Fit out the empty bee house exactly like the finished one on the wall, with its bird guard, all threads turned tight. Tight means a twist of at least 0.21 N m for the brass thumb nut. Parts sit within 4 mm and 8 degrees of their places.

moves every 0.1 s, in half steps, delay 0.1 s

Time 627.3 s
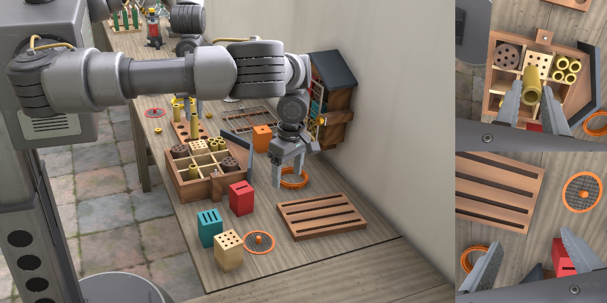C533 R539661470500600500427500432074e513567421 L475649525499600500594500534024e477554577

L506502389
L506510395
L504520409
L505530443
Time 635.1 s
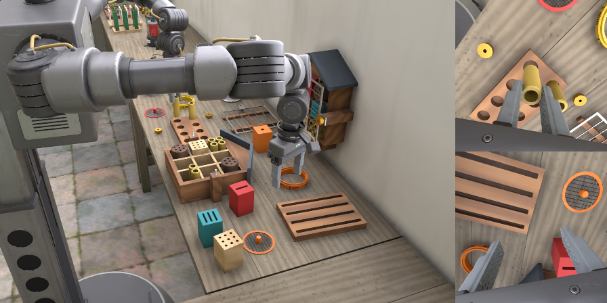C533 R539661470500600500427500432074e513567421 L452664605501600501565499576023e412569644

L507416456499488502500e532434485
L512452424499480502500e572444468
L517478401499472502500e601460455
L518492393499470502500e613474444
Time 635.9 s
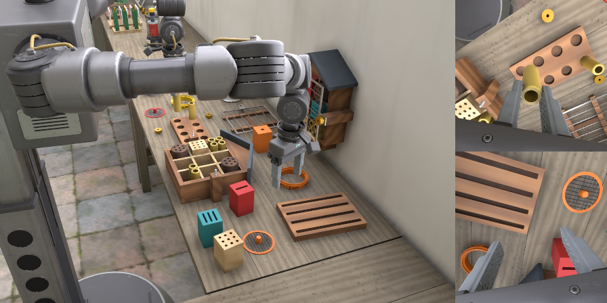C533 R539661470500600500427500432074e513566421 L458649570500600501535499594023e450554621

L518500393498468499500
L518500393500468500500
L518498393500468500500e572488386
L516498392500468500500e561490387
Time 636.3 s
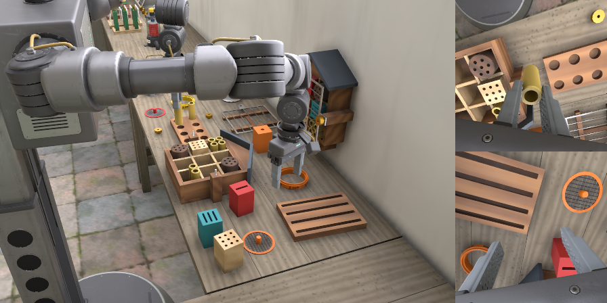C533 R539662470500600500427500432074e513567421 L462649547500600501512499599023e469552597

L518498393498468499500e548494389
L517500394498470499500e539498393
L517500394498470499500
L518500393500468500500
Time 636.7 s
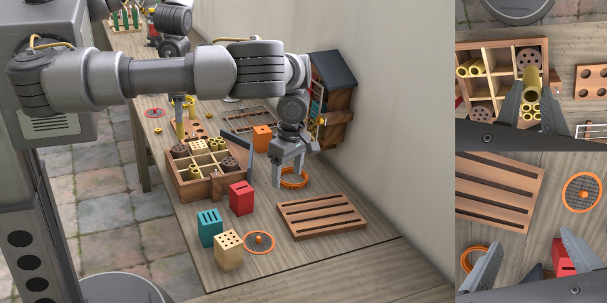C533 R539661470500600500427500432074e513567421 L465649524500600500489500599023e478551573

L515506400500470500500
L513518410498474499500
L509528434498482499500
L505534468501490498500
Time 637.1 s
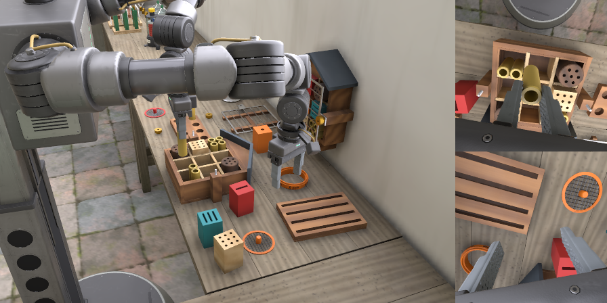C533 R539661470500600500427500432074e513567421 L468651503500600500469500595023e481556555

L502530492
L500514500498500499500
hold
hold
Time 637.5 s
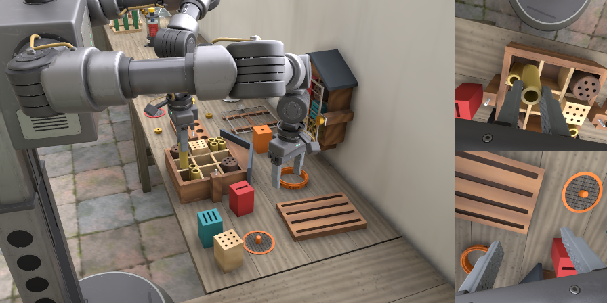C533 R539661470500600500427500432074e513566421 L469656501500600500466500594023e482559553

hold
L500510500
L499522502
L499536502e502522492
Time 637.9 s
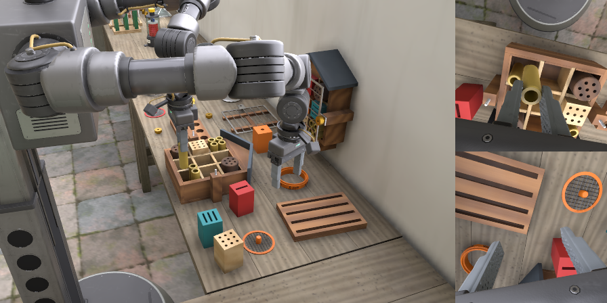C533 R539661470500600500427500432074e513567421 L469657501500600500467500594023e482561553

L500546500
L500560500
L500568500
L500564500
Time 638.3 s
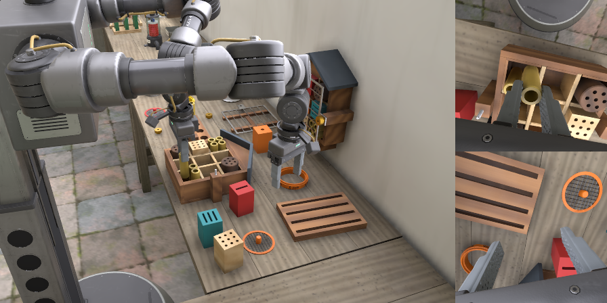C533 R539661470500600500427500432074e513567421 L469668501500600500467500594023e483571552

L500548500
L498526499
hold
hold
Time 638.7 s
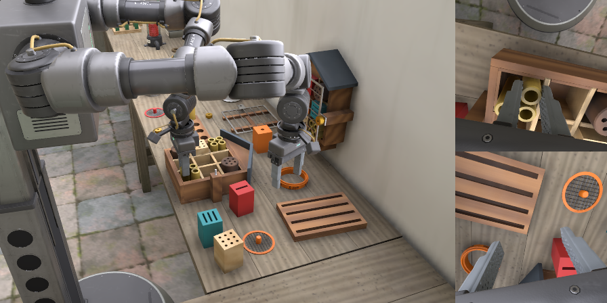C533 R539661470500600500427500432074e513567421 L469677501500600500467500594023e483576551

hold
L499500502500500500510
L499500502500500500506
hold
L500500500
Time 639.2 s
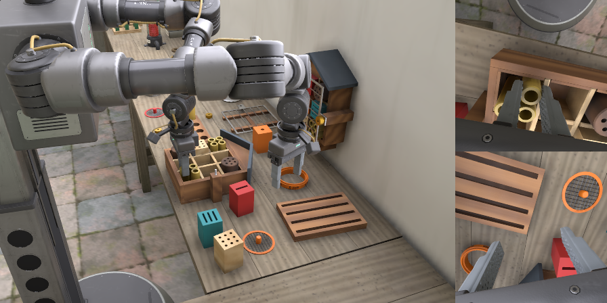C533 R539661470500600500427500432074e513567421 L469677501500600500467500594028e483576551

L500496500
L500478500
L501458504
L499444531
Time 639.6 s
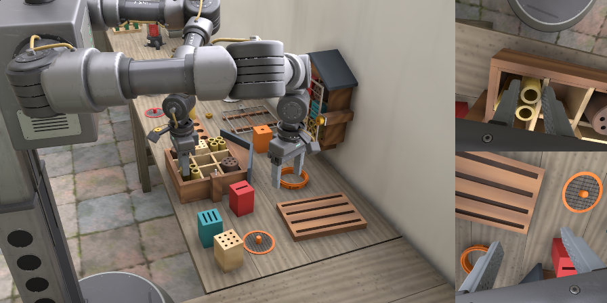C533 R539661470500600500427500432074e513567421 L469674501500600500467500594029e483573552

L496444561500500500503
L496464591
L497488608e484476602
L495500613
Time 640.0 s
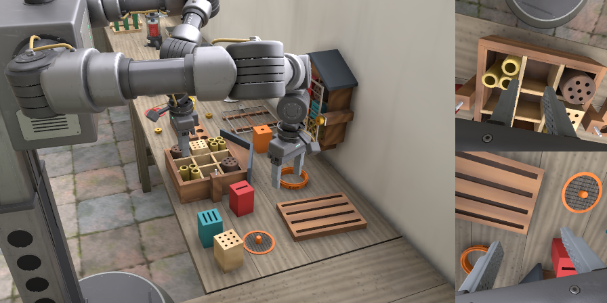C533 R539661470500600500427500432074e513567421 L468665516501600500467500594032e481565570

L495500613500500500503
L494500611
L496500611
L495500613
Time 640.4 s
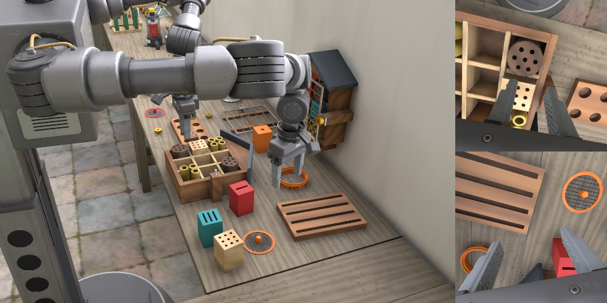C533 R539662470500600500427500432074e513566421 L467665540501600500467501594035e472564595

L495500613502500501504e432494609
L497500614e423492604
L495500613e417494596
L496500611e413494589
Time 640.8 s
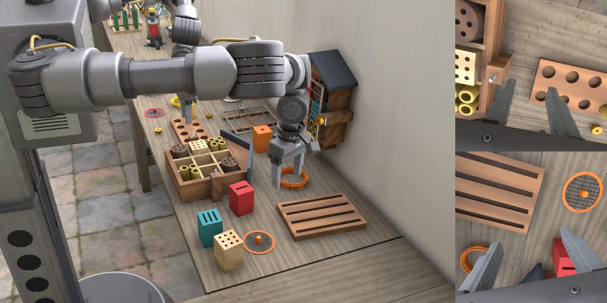C533 R539661470500600500427500432074e513567421 L467665564500600500467500594039e456563618

L496500611500498500503e403506586
L495500613
L496500611
L496500611
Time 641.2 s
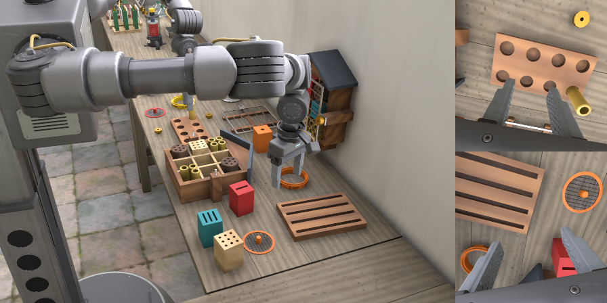C533 R539661470500600500427500432074e513567421 L466665589500600500466500594042e435564634

L496502603
L497510579
L498518548502500501503e473522513
L500514521e490520505
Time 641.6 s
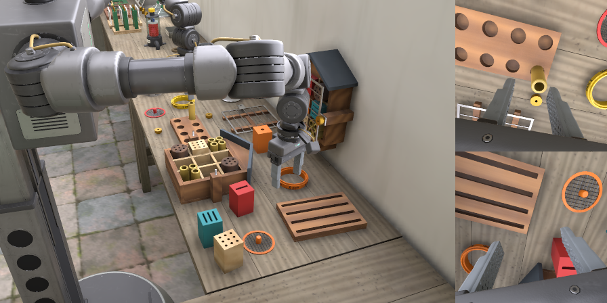C533 R539661470500600500427500432074e513566421 L465666608500600500466500594042e423567640

hold
hold
hold
hold
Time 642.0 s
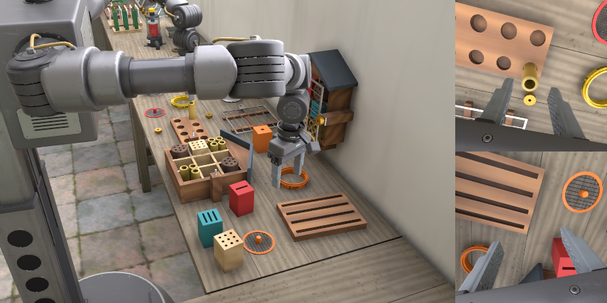C533 R539661470500600500427500432074e513566421 L465667609500600500466500594045e422568640

hold
L500522500498502499491
L500542500
L498550499500500500500
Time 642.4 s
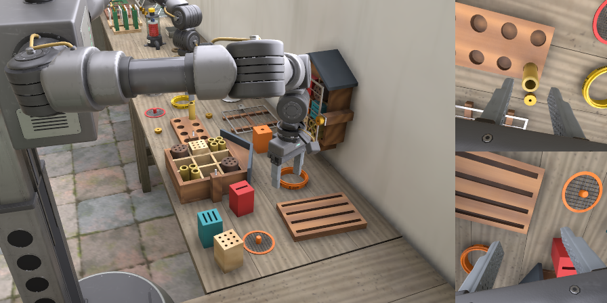C533 R539661470500600500427500432074e513566421 L465670609500600500467500594045e423571640

L500544500
L500528500
hold
hold
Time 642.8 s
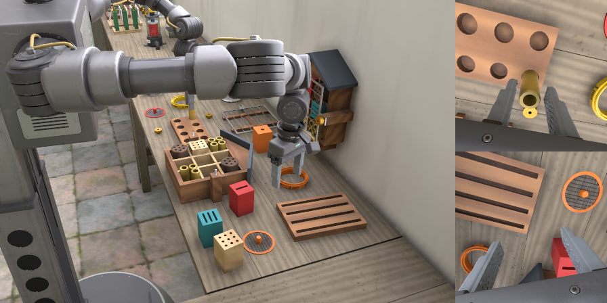C533 R539661470500600500427500432074e513566421 L465678609500600500466500594036e424574640

hold
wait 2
L500500500500500500464
hold
hold
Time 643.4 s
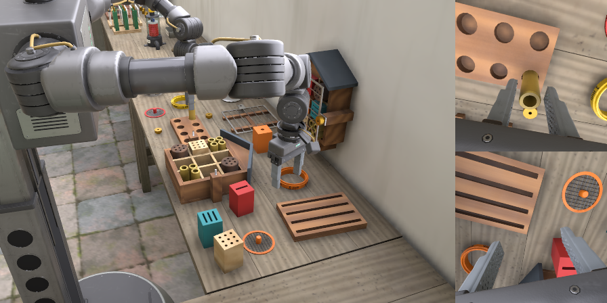C533 R539661470500600500427500432074e513566421 L465678609500600500466500594036e424574640

hold
hold
hold
L500488500
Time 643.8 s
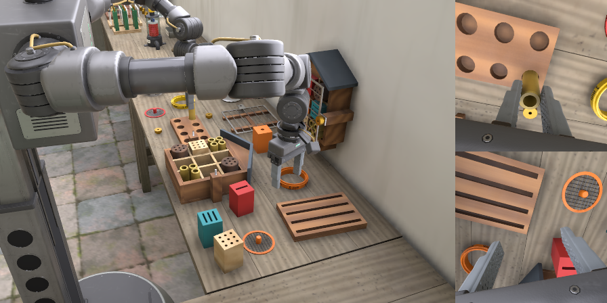C533 R539661470500600500427500432074e513566421 L465678609500600500466500594024e424574640

L500468500
L500442500
L500416500
L498400493e482444503
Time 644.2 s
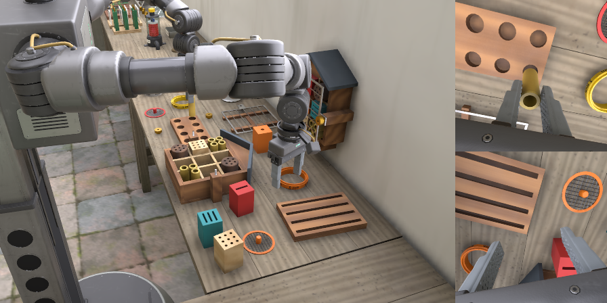C533 R539661470500600500427500432074e513566421 L465666610501600500466500594024e421569641

L499398481500496500500e490442497
L503416457499490502500
L504448424499486502500
L505478399499482502500
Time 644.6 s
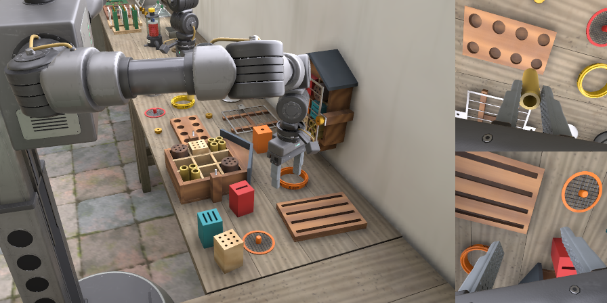C533 R539661470500600500427500432074e513567421 L465649601501600500461500592024e423559639

L506494391500480500500
L506498389500478500500e594484443
L506500391499478502500e594482438
L503500392498478501500e591488427
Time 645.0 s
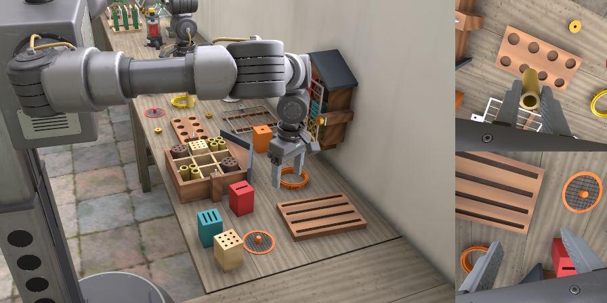C533 R539661470500600500427500432074e513566421 L466648577500600501447500585024e443555627

L504500390498478499500e589492420
L506500391500480500500e590494410
L506500391500480500500e583494406
L506498389498478499500e574496401
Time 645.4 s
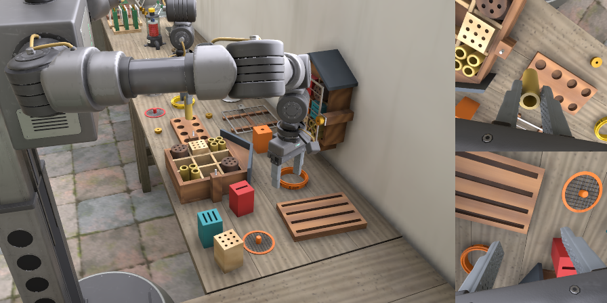C533 R539661470500600500427500432074e513566421 L467649557500600500436500577024e457554614

L504500390498478499500e565496396
L503500392500478500500e558494390
L505500393500478500500
L505498393500480500500
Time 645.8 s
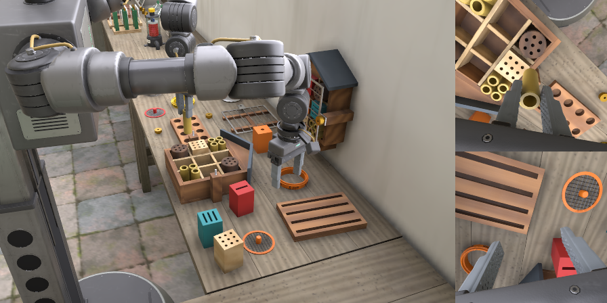C533 R539661470500600500427500432074e513567421 L468648531500600500423500564024e475553585

L504500390498480499500
L506500391498478499500
L505498393500478500500
L503504399500480500500e512504399
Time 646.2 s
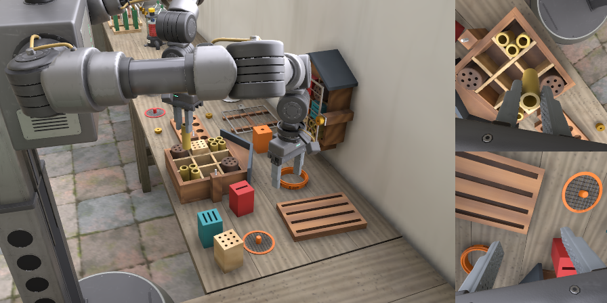C533 R539661470500600500427500432074e513567421 L470648508500600500414500551024e480554561

L505518407498482499500e506514410
L503530436498488499500
L501536469
L500528492
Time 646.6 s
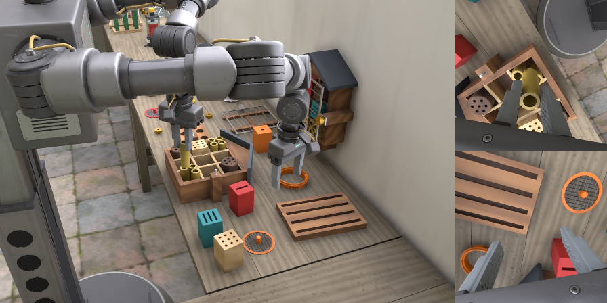C533 R539661470500600500427500432074e513567421 L470654493500600500410500543024e482559547

L501514502
L499502502
hold
hold
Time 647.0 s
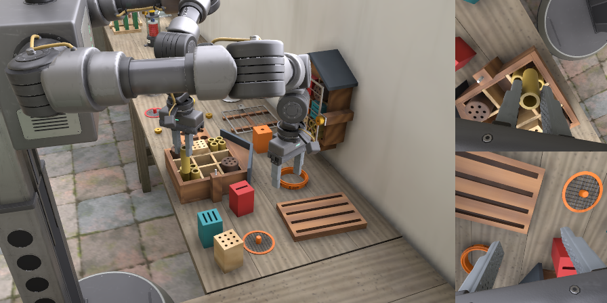C533 R539661470500600500427500432074e513567421 L470656493500600500410500543024e482560547

hold
L502504501
L502508501
L500512500
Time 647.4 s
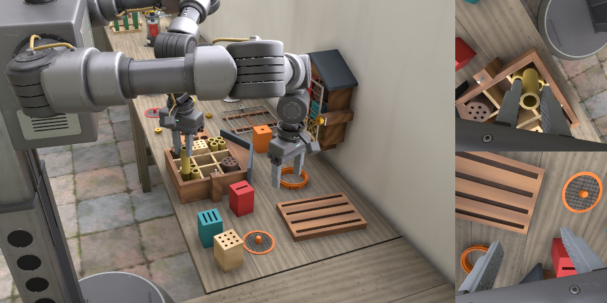C533 R539661470500600500427500432074e513567421 L470657493500600500410500543024e482561547

L500516500
L500530500
L499546502
L499560502500498500500
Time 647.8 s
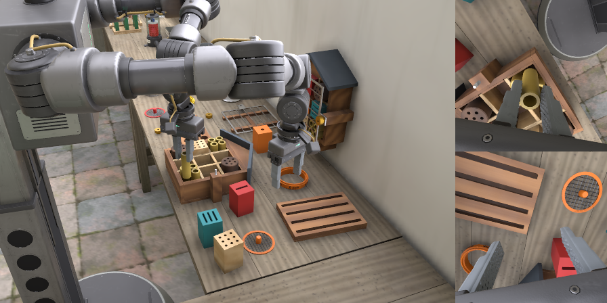C533 R539661470500600500427500432074e513567421 L470663493500600500410500543024e483566546

L500568500
L500562500
L498548499
L498526499
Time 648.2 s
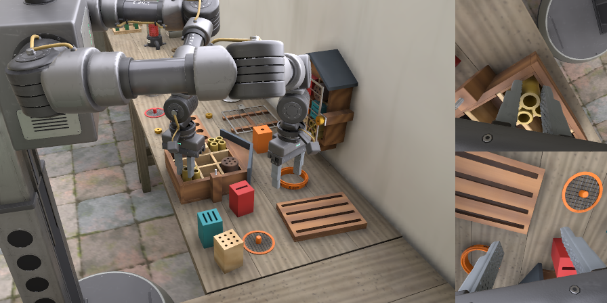C533 R539661470500600500427500432074e513567421 L470676493500600500410500543024e483577545

hold
hold
hold
L502500501500500500510
L500500500500500500505
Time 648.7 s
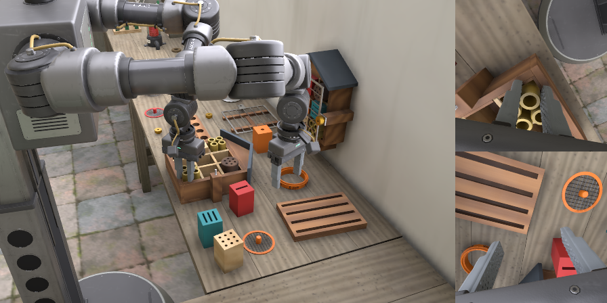C533 R539661470500600500427500432074e513567421 L470677493500600500410500543024e483578545

hold
hold
hold
hold
hold
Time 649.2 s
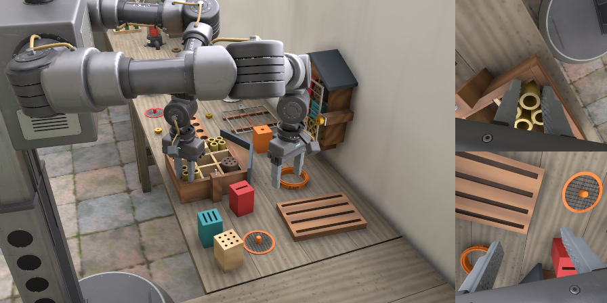C533 R539661470500600500427500432074e513567421 L470677493500600500410500543029e483578545

hold
L499488502
L499466502
L505442510500498500503e500446513
L516424524500494500500
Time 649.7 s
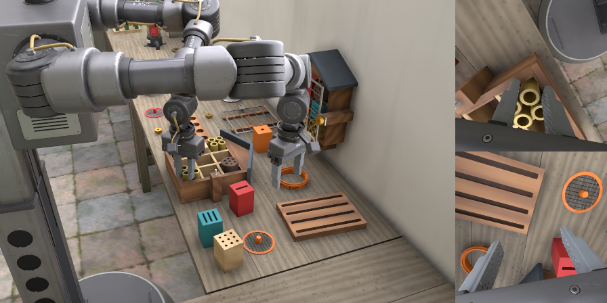C533 R539661470500600500427500432074e513567421 L470672494500600500410500543029e483572546

L531434549500488500506
L546466576500482500500
R492500506500502500500 L557492596500480500506
R478502512500506500500 L560500599500478500500
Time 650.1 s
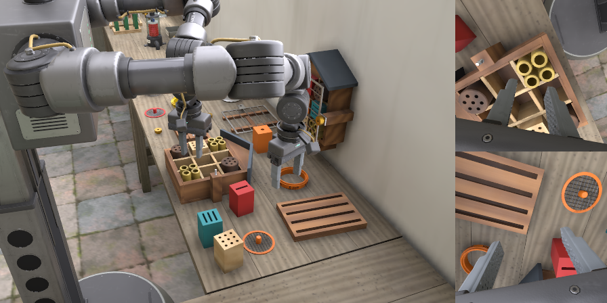C533 R539661470500600500427500432074e513567421 L478661506500600500406500533042e482564563

R456506516500512500500 L560500599500476500505
R430508523500518500500 L558500599502476501500
R416508529500522500500 L558498597502478501505e478490573
R411510532500524500500 L558498597500478500500
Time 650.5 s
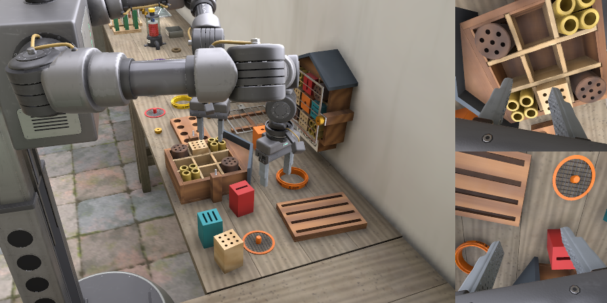C533 R527663474500600500420500440074e513569421 L491661527500600500401500517052e478563581

R418520530500522500500e502516520 L560500598500478500506
R434536526500518500500 L560500598501478498500
R456546516499512502500 L559500597501478498505
R479544506 L559500597500476500500
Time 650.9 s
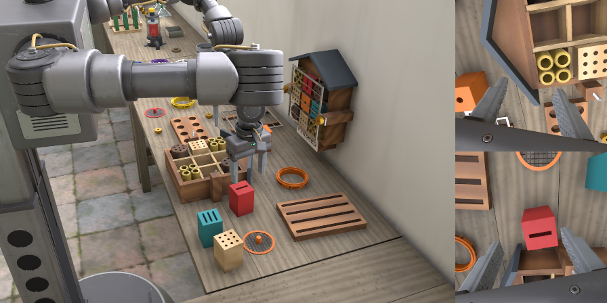C533 R512669480501600500412501453074e513575426 L504661548500600500400500500063e473563594

R496530501 L559500595500476500505
R501514498 L560500598502478499500
L559498597502478499506
L557498594500478500500e499504502
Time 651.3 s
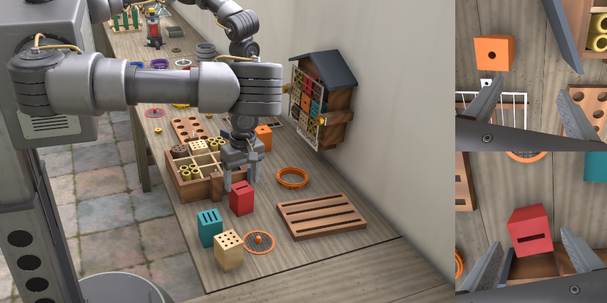C533 R510674481500600500411500454074e513578427 L517661569500600500401500484074e470565599

L550500582500480500500
L538500560501486498500
L521500535502492499500
L508498515
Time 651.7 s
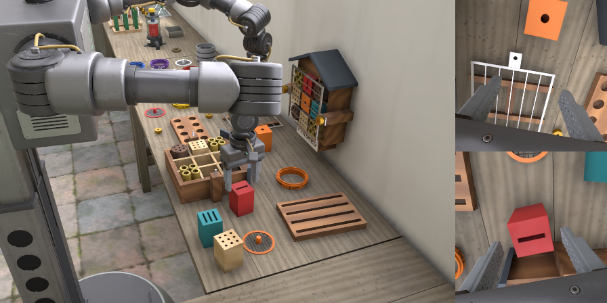C533 R510674481500600500411500454074e513578427 L526661585500600500404500471074e471566597

hold
hold
hold
R500502500500500500489
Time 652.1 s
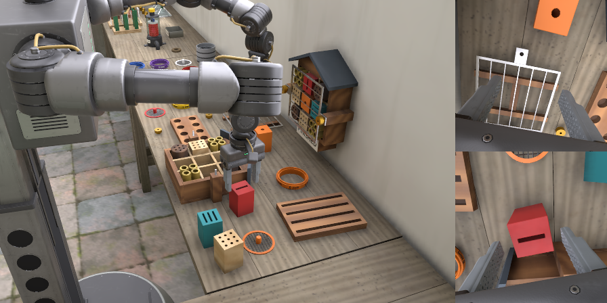C533 R510674481500600500411500454074e513578427 L526661586500600500404500470074e471566597

R500506500
R498510499
R498512499
R498512499
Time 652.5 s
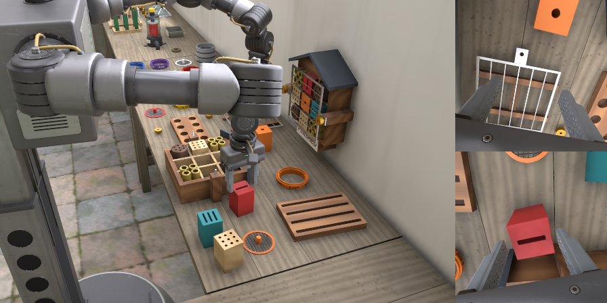C533 R510676480500600500411500454063e513579427 L527661585500600501404500470074e471566597

R500512500
R500512500
R500512500
R500510500
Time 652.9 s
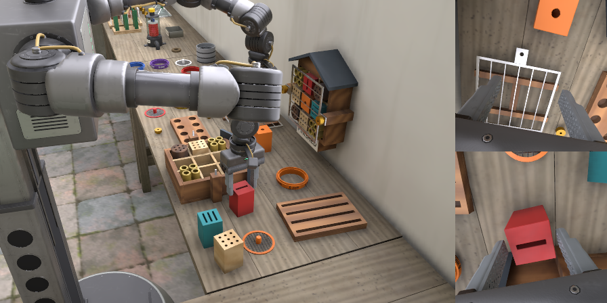C533 R510678480500600500411500454063e513580427 L527661586500600501404500470074e471566597

R500508500
hold
R500502500
hold
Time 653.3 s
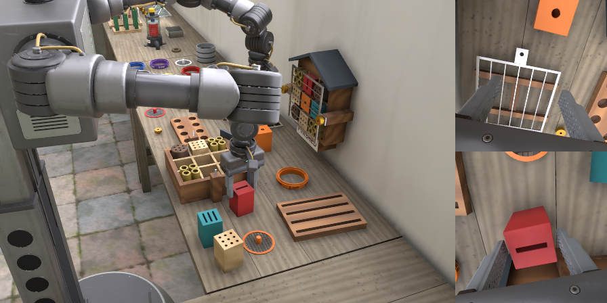C533 R510679481500600500411500454063e513582427 L527661586500600501404500470074e471566597

hold
R498500499500500500460
R498500499500500500460
R500500500500500500460
R500500500500500500460
R500500500501500498490
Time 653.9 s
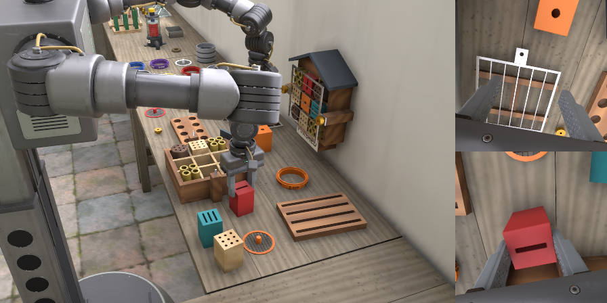C533 R510680480500600500411500454051e513582427 L526661586500600501404500470074e471566597

R500500500500500500490
R500494500500500500490
R500476500
R500450500 L500500500
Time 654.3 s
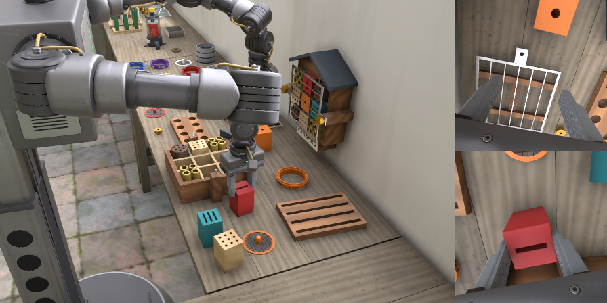C533 R510679480500600500411500454051e513581427 L527661585500600501404500470074e471566597

R500422500
R498404501e500422492
R496396507e495398503
R491404522499502502500e491406516
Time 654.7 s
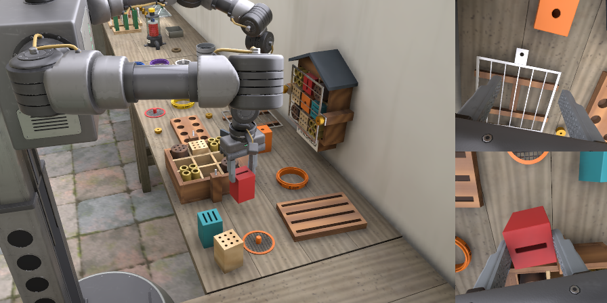C533 R510662481501600500411501454051e513565426 L527661585500600501404500470074e471566597

R483428556499506502500e488426553
R473460584500508500500e485452583
R470484600500508500500e485480598
R469496603500508500500e483502599
